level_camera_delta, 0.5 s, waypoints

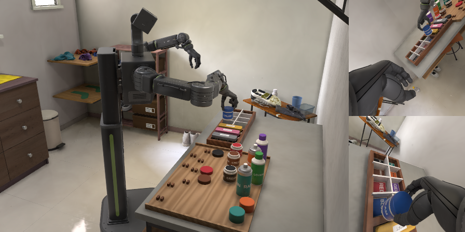R 291 585 1578, 0 100 -1, 91 0 40, 48, tips 14 8 105, 20 69 105, 5 69 105, -9 36 47, -18 35 42. L 129 461 2016, 0 100 0, -81 0 58, 15, tips 13 -25 105, 20 -53 105, 5 -54 105, -9 -34 55, -18 -33 50. Base. Camera 734, 0 37 93, 100 0 0

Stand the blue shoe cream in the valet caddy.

R504522524501500500485t502521497i500489499m500491498r500500500l501499501 L500500499500500500501t499500499i500500500m500499500r500500499l501500499 B500500500
